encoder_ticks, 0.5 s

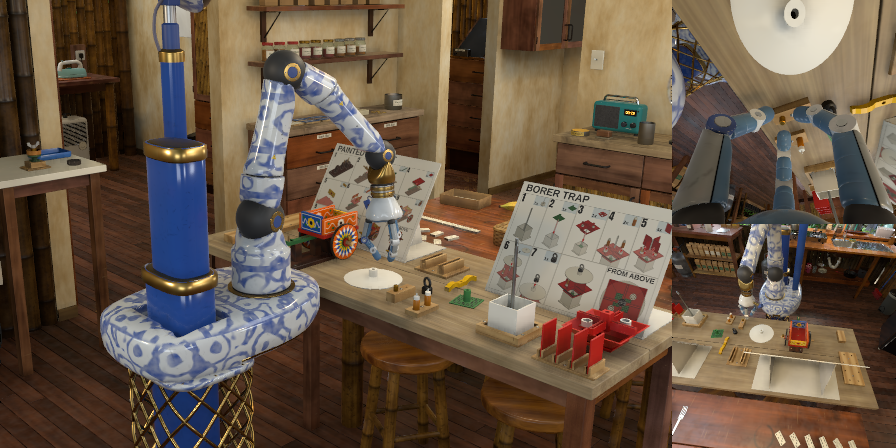R joints -10 7 -27 131 -6 42 37, 366 -120 102, -1 -12 -99, 64 -77 9, 27, tips 0 -22 146, 18 10 146, -19 11 146. Torso joints 492. Base. Camera -1076 -1417 751, 67 69 -28, 72 -70 1
1939,2128,1739,3534,1985,2522,2473,27,0,-22,146,18,10,146,-19,11,146,492,0,0,2048

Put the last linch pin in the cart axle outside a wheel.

1862,2149,1605,3581,1921,2437,2854,26,0,-22,146,18,11,146,-19,11,146,493,0,0,2048
